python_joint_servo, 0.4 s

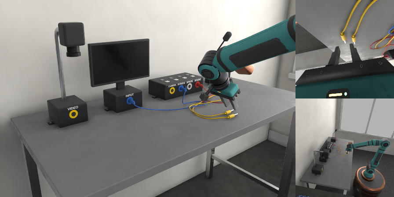R joints 2 -9 125 -39 69 104, 526 -148 859, 0 -59 -81, 100 0 0, 31. Camera -95 719 1235, 77 -56 -32, -59 -81 -1
arm.servo_j([0.035, -0.162, 2.174, -0.685, 1.198, 1.816])
arm.gripper.move(0.031)

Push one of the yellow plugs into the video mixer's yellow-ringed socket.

arm.servo_j([0.034, -0.133, 2.225, -0.706, 1.137, 1.872])
